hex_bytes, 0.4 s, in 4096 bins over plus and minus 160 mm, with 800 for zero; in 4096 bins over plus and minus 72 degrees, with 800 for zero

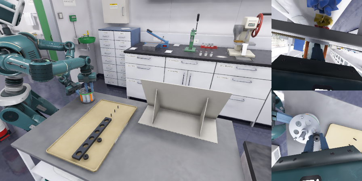R -324 493 896, 0 100 0, 100 0 9, 21. L -402 568 945, 78 39 -50, 54 -1 84, 0. Base. Camera 592, -1 49 87, 100 2 0

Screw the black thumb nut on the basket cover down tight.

8008008007FF801713ACE800800800800800800FEE800800800
